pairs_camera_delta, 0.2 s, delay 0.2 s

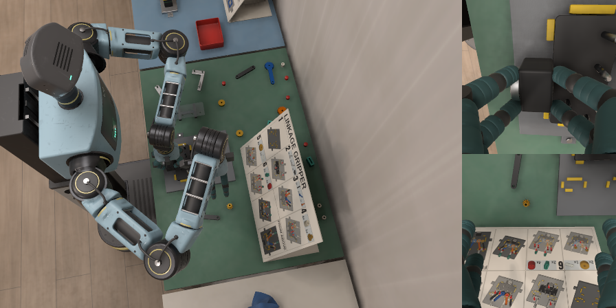R -43 55 1152, 1 37 93, -18 -91 36, 112, tips 19 -66 131, 19 66 131, -19 66 131, -19 -66 131. L -220 26 1416, -4 37 93, 98 -16 10, 27, tips 19 18 130, 19 -25 130, -19 -25 130, -19 18 130. Base. Camera 1371, -2 -37 -93

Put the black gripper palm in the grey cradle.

R: position x=+0 y=+0 z=+0 rotation rx=-0.1 ry=+0.0 rz=+0.0 | L: position x=+0 y=+0 z=-1 rotation rx=+0.0 ry=+0.1 rz=+0.0 grip=+10 thumb thumb_x=+0 thumb_y=+5 thumb_z=+0 index index_x=+0 index_y=-6 index_z=+0 middle middle_x=+0 middle_y=-6 middle_z=+0 ring ring_x=+0 ring_y=+5 ring_z=+0 | base forward=+0 left=+0 turn_left=+0.0
